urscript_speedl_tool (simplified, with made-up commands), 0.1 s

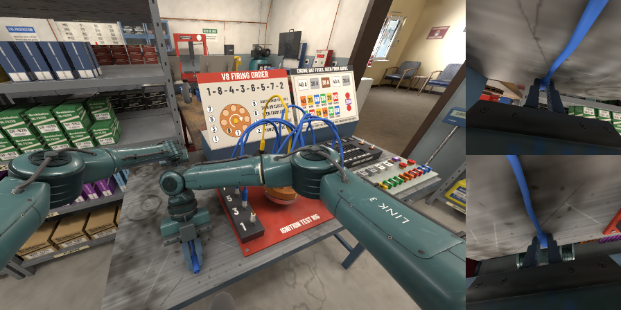R -95 445 192, 18 86 -48, 93 1 37, 15. L -265 445 613, -26 70 66, -93 0 -36, 15. Base. Camera 1341, 0 55 83, 100 0 0

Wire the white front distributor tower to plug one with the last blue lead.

right: speedl(in_tool([0.000, 0.000, 0.000, 0.00, 0.00, 0.00]), a=5)
right: rq_move(255)
left: speedl(in_tool([0.000, 0.000, 0.000, 0.00, 0.00, 0.00]), a=5)
left: rq_move(255)
set_base([0.000, 0.000, 0.00])
